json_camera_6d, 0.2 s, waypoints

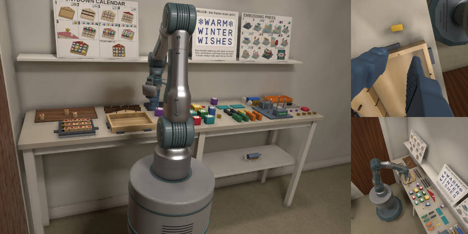R -117 -48 1390, -10 92 37, -21 35 -91, 31. Base. Camera 609, 9 -92 -38
{"arm": {"position": [-0.117, -0.048, 1.390], "rotation": [0.972, 0.172, -0.159, -0.211, 0.346, -0.914], "gripper": 0.031}, "base": [0.000, 0.000, 0.000]}

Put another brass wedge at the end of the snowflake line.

{"arm": {"position": [-0.095, -0.013, 1.413], "rotation": [0.989, 0.037, 0.142, 0.117, 0.385, -0.915], "gripper": 0.031}, "base": [0.000, 0.000, 0.000]}
